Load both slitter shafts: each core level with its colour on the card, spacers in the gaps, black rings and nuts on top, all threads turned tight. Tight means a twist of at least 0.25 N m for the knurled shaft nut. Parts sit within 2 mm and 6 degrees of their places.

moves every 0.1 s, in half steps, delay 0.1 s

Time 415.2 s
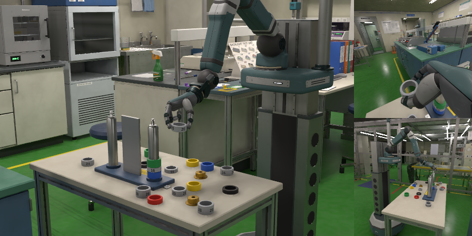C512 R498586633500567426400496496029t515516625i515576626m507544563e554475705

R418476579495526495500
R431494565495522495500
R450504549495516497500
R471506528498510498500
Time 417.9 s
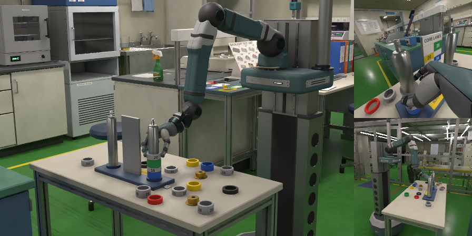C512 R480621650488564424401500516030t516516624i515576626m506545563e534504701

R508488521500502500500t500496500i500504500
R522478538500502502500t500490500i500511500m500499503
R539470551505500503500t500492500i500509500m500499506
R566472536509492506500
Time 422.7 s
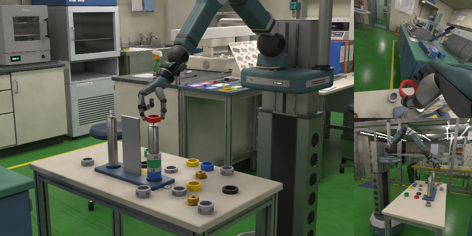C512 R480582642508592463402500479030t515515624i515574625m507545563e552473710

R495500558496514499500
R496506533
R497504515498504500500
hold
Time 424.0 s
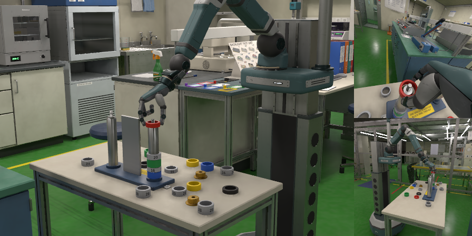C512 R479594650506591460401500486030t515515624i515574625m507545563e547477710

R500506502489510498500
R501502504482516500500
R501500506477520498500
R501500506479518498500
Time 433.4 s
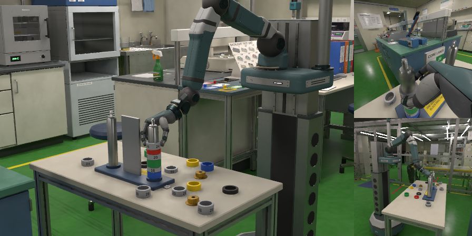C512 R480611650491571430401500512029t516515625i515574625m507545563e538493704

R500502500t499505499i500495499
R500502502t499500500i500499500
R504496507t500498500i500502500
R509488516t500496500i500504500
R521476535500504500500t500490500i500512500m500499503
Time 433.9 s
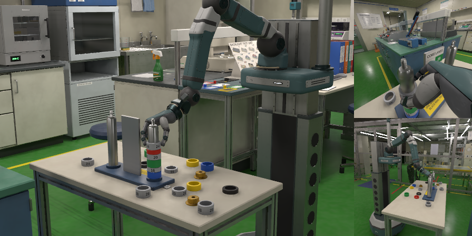C512 R481610652491571430401500513033t515513625i515577625m507545563e538492704

R532470551498504500500t500492500i500512500m500500506
R541482551498504502500t500496500i500508500m500498507
R547502542496502503500i500502500m500500506
R551530512498498500500m500500505
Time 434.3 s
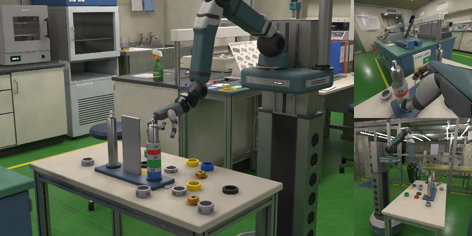C512 R489607662488570429401499515044t515506625i515588625m507543570e540487708

R556552483500490500500
R561572459500484500500m500500502
R565580448502482500500
R564580444502482498500m500500501
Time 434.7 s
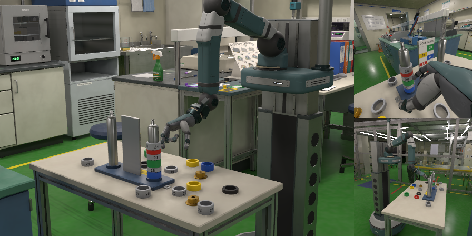C512 R502621655495570429400499506044t516507625i515587626m507543573e539499698

R559574448502484498500
R547558458502486498500
R533540471502490500500
R517522484500494500500
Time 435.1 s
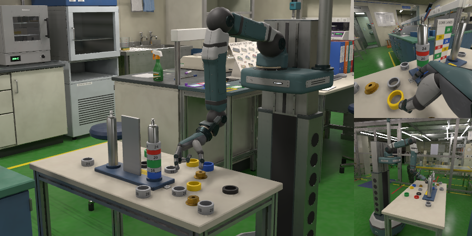C512 R512634646503571429400500495044t516507625i515587626m507543574e541511689

R509510492
R504502497
hold
hold
R500518482500496500500t500504500i500496500
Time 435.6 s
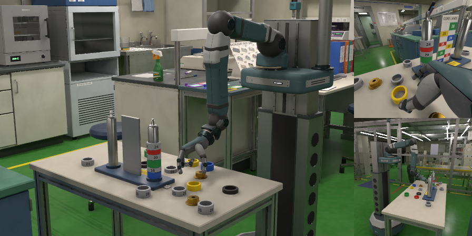C512 R514635645504571429400500494044t516507625i515587626m507543574e542512688

R503536463500494500500
R504542458500494500500i500496500
R504534467500494500500t500503500i500496500
R502520479t500503500i500495500
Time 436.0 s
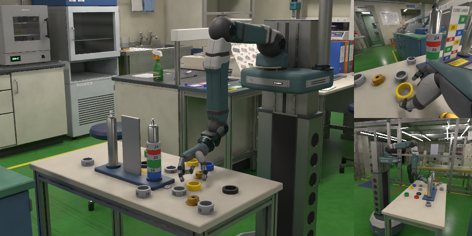C512 R514642638507571430400500490038t516510625i515583626m507543574e543520685

R500510490t500503500i500495500
Rt500503500i500495500
Rt500503500i500495500
Rt500504500i500495500
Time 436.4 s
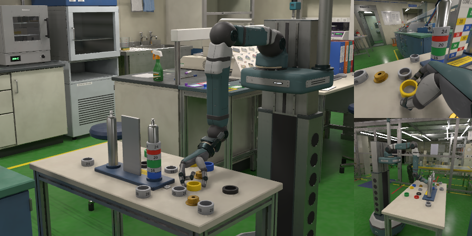C512 R514644636508571430401500489032t515514625i515577626m507543574e543521684

Rt500504500i500494500
Rt500502500i500497500
R500496500t500506499i500493499m500500498
R502486500t501510499i501491498m500500497
R500470500m500500497
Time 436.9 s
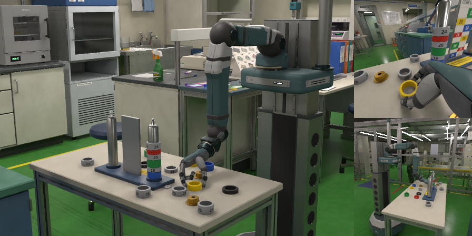C512 R514643636508571430401500489029t515515625i515574626m507544573e544520684

R491440504t500512498i501489498m500500497
R477412509502502502500m500500497
R466392513503504504500m500500497
R458380516501506504500t501511499m500500497
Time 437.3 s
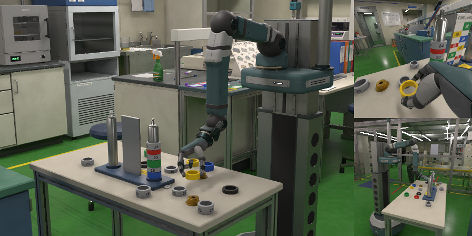C512 R511629637506571430400499491028t515516624i515574625m507544569e545503689

R456374517501506504500
R455372519503506504500m500500497
R451374520503506504500
R445380521501508504500m500500497
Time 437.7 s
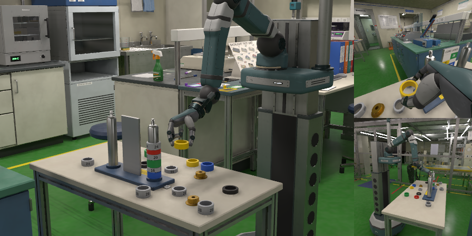C512 R501601641500572431400496496029t515515624i515574625m507544566e550480702

R436398525500512500500
R429422530499516496500
R429460530497518495500m500501499
R436494527495516493500
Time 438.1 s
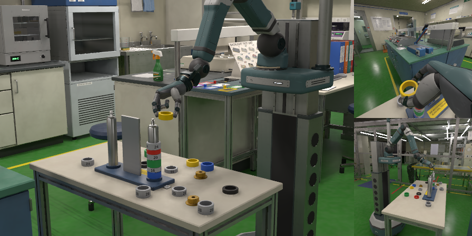C512 R487581647494572431400497505029t515515624i515574625m507544564e553471712

R459508518497512495500
R482506510
hold
hold
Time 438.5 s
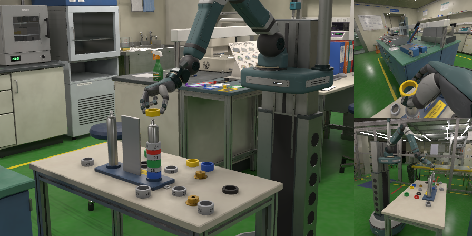C512 R480582650492571430401500512029t515515624i515574625m507545563e550472713

R498500500
hold
R500502500
R500512500
R500526498
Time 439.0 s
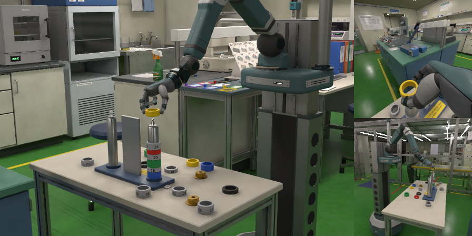C512 R480583650492571430401500512029t515515624i515574625m507545563e550473713

R500542498
R500554498
R500564500
R500568500
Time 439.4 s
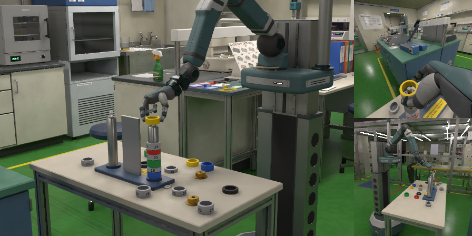C512 R480593650492571430401500512029t515515624i515574625m507545563e545480709

R500560502
R500546502
R498530500
R500516500t500511498i502489498
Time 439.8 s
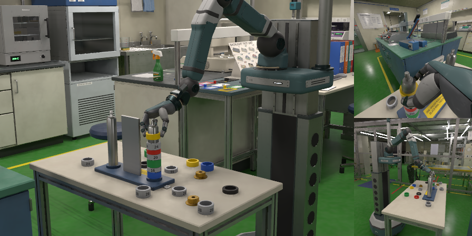C512 R480604650492571430401500512029t515515624i515574625m507545563e540488705

R500506502
hold
hold
hold
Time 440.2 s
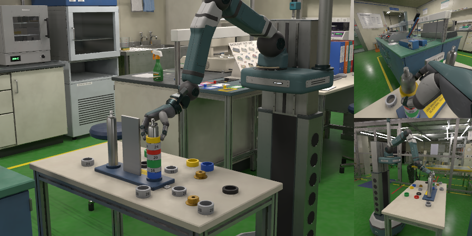C512 R480606650492571430401500512029t515515624i515574625m507545563e540489705

R500502500t500506499i500494499
Rt501500500i499500500
R504496507t500498500i500502500
R512488518t500496500i501504500
R523474536503498505500t500490500i501512500m500499503
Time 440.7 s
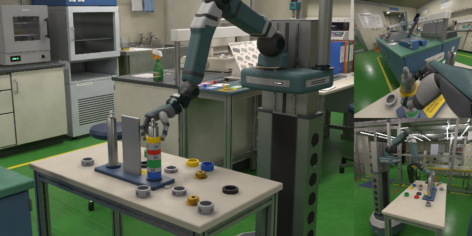C512 R480605651491571430401500512032t515514624i515576625m507545563e540488706

R536464548509494513500t500492500i500513499m500500506
R546462546521482524500t500496500i500509499m500500506
R550468535533470534500i500502500m500500506
R550486515540462537500m500499505
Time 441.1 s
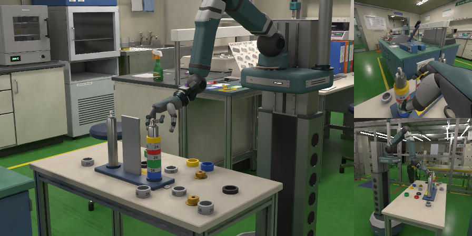C512 R488598661488577438401486502045t515506624i516588625m507544569e545479711

R547502493542460537500m500499504
R540516476540458535500
R532526465540458535500
R522532455542456535500m500500501
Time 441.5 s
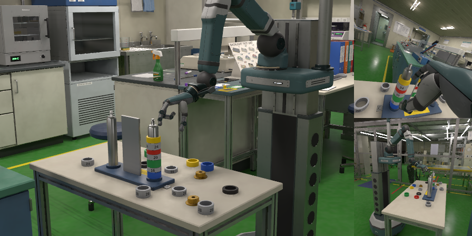C512 R497600660480589458413465466044t515506624i516587625m507543573e547479707

R512538449541458533500
R501544443541458533500
R494548438540458535500
R485552434540458535500
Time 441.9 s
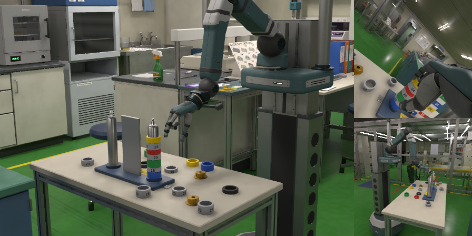C512 R498609650467592479440462430044t515506624i516587625m507543574e547487699

R478556431540458535500
R472558430540458535500
R466560429540460535500
R464560430538460535500
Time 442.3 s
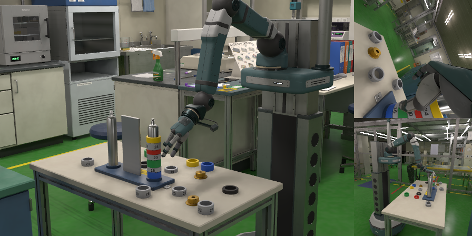C512 R492621635448585493474476407044t515506624i516587625m507543574e545501690

R464556434535464532500
R471546447527470525500
R478532462520480518500
R489518478510488510500
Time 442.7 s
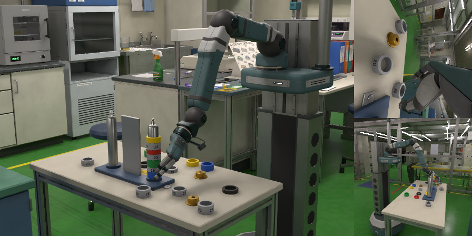C512 R484632623432573497501497400044t515506624i516587625m507543574e544515685

R496506491503496505500
R499500496500498502500
hold
hold
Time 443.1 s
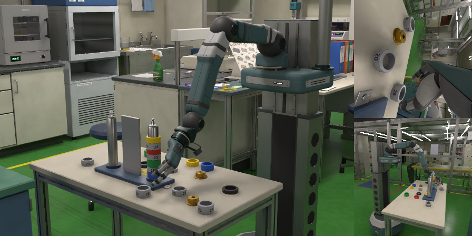C512 R482633621429571497505500400044t515506624i516587625m507543574e544517685

hold
R482518500500502500500t500506500i499495500
R465538499500504500500
R461542500500506500500i500495500
R465534501t500504500i500495500
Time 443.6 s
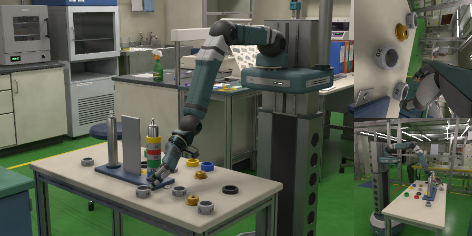C512 R477639621429571499502500400037t515511624i515582625m507543574e542524685

R480520500t500504500i500495500
R492510500498502500500i500495500
Rt500503500i500495500
R498500500500500500500t500504500i500495500
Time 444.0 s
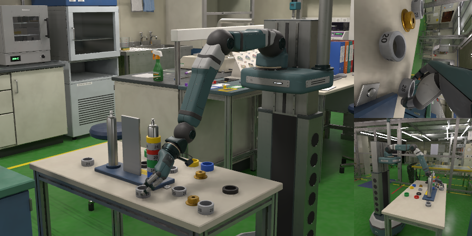C512 R474642621429571499501500400031t515515624i515577625m507543574e541529686

Rt500499500i500499500
R500500500t501503500i501496500m500500499
Rt501508500i501492499m500500497
R500496500t500510499i501491498
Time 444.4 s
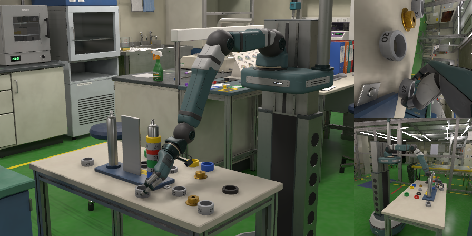C512 R474642621429571499501500400030t515515624i515575626m507543574e541529686

R500486500t500510499m500500497
R500470500t500512498i501490498m500500497
R501442504502500500500m500500497
R502414508504500499500m500500497
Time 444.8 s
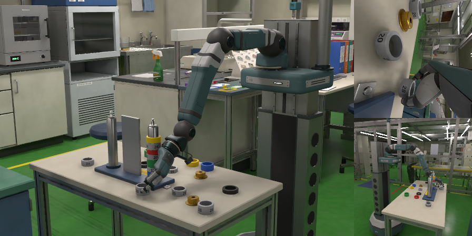C512 R474638621429571499501500400028t515516624i515575625m507543570e541522686

R505390515506498499500
R506374521506498501500t501510499m500500497
R507368525506500501500
R506368529506500499500m500500497
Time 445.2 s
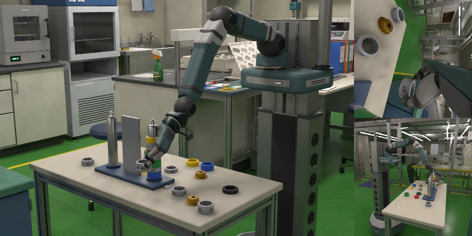C512 R475613624429570501502504400028t515516624i515575625m507543566e545498691

R508370539506502499500
R510376549
R514398562500506500500t501511499m500501499
R517426574496510499500
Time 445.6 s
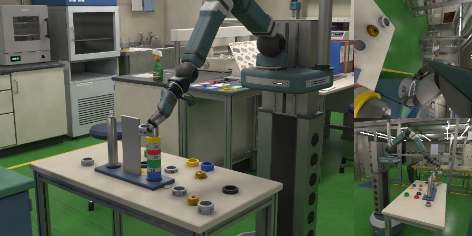C512 R478584635429570504500506400028t515516624i515575625m507543564e554477703

R515464575492512500500
R513494567492512500500
R506508542494508499500
R500506518
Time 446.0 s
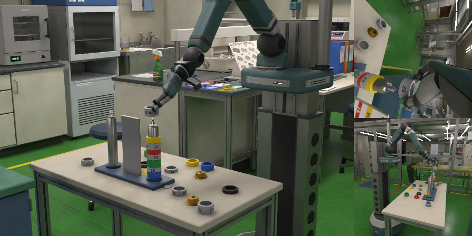C512 R482580647430571505493501400028t515516625i515575625m507544563e557470710

hold
R498500502
R498498502500500500500
hold
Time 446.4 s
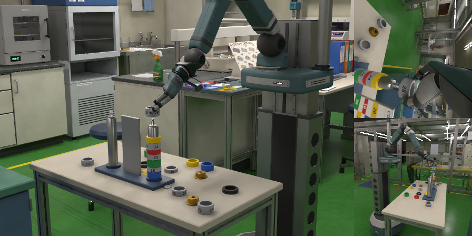C512 R481580648430571506492500400028t515516625i515575625m507544563e557470710

R500500500
hold
R500506500
R500514500
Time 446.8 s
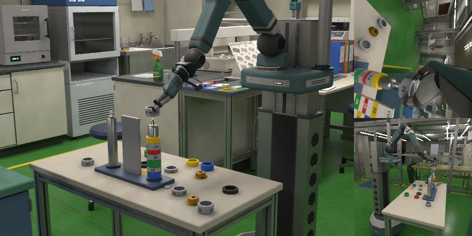C512 R481581648430571506492500400028t515516625i515575625m507544563e556470710

R500526500
R502540500
R502550500
R500554500
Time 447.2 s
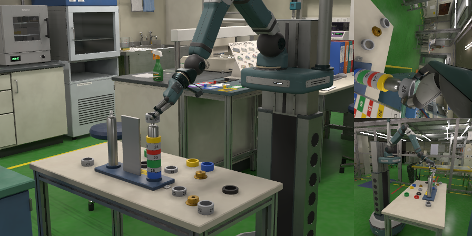C512 R482589648430571506492500400028t515516625i515575625m507544563e553475706

R500548500
R500538500
R500528500
R500518500
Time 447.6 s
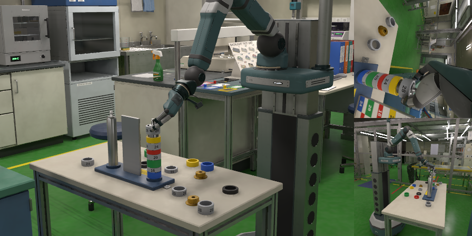C512 R481598648430571506492500400028t515516625i515575625m507544563e549480703

R500508500
hold
R502500500
hold
hold
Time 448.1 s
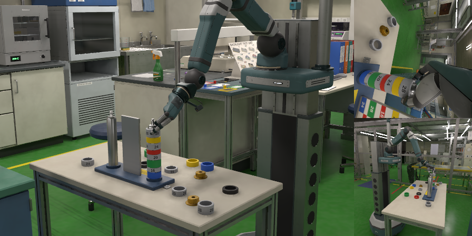C512 R482599648430571505492500400028t515516625i515575625m507544563e549481703

R500502500t500506499i500495499
Rt501500500i500499500
R508496500t500498500i500502500
R520488500500498500500t500496500i500504500
R542478498495498497500t500490500i500511500m500499503
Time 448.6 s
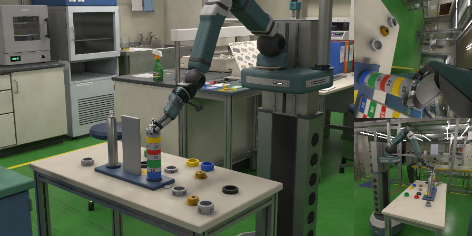C512 R483598648430571505493500400031t515515625i515577625m507544563e550480703

R560476494490502492500t500489500i500512500m500500506
R567500491480512480500t500493500i500508500m500499507
R567526489469522467500m500500506
R563540488464530460500m500500505
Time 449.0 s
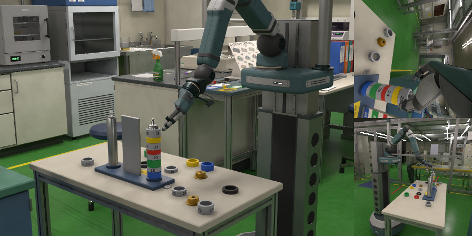C512 R496597647438578500487490401046t515505625i515588625m507543570e555477702

R561546488461532457500
R559548488460534455500
R559550488460534455500
R557550489460534455500
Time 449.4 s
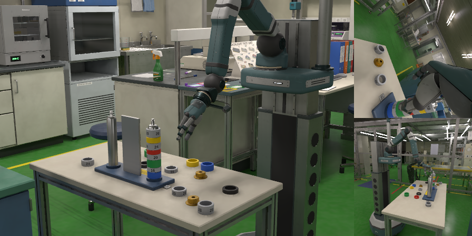C512 R510607644464592487458471414047t515505625i515588625m507543574e554483696

R557552491462534452500
R557552491464534452500
R557554491462534452500
R557556491462534452500
